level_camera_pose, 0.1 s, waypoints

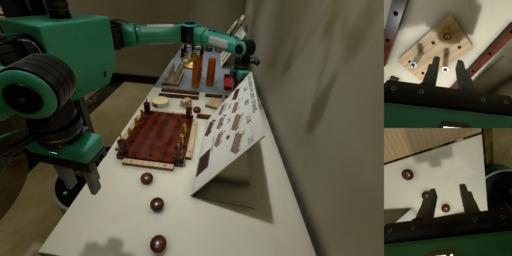R -199 326 246, 0 100 0, -98 0 21, 43. L 241 408 892, -1 100 0, 27 0 -96, 31. Base. Camera 514, 3 58 81, 100 -5 0
R450581312500600500402500521043 L560602473499600500527500404031 B500500500

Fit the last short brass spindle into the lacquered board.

R450581311500600500402500520043 L570604478501600501528500404031
